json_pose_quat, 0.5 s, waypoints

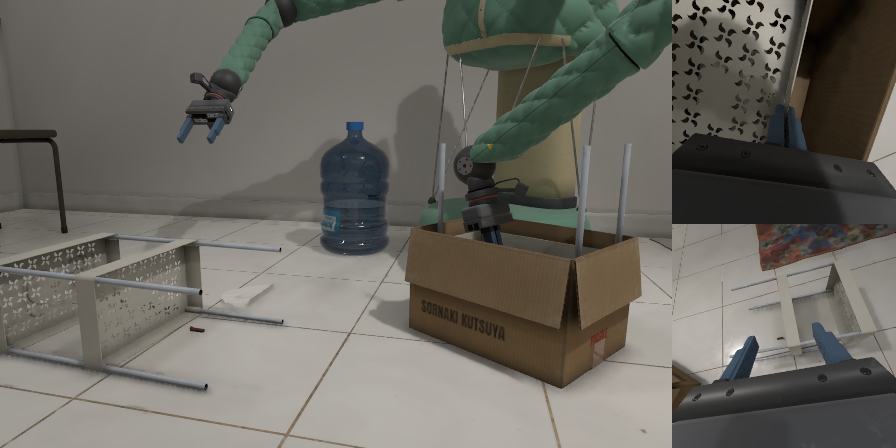R 914 -169 445, 55 50 -67, 68 -73 0, 76. L 431 384 189, -6 33 -94, 99 17 -1, 3. Camera 1219 1094 461, -48 -86 -19, -87 49 -1
{"right": {"position": [0.914, -0.169, 0.445], "rotation": [0.148, -0.851, -0.332, -0.379], "gripper": 0.076}, "left": {"position": [0.431, 0.384, 0.189], "rotation": [0.132, -0.636, -0.752, -0.108], "gripper": 0.003}}

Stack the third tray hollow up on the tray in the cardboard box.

{"right": {"position": [0.914, -0.169, 0.446]}, "left": {"position": [0.429, 0.383, 0.104], "rotation": [0.125, -0.639, -0.751, -0.113], "gripper": 0.000}}
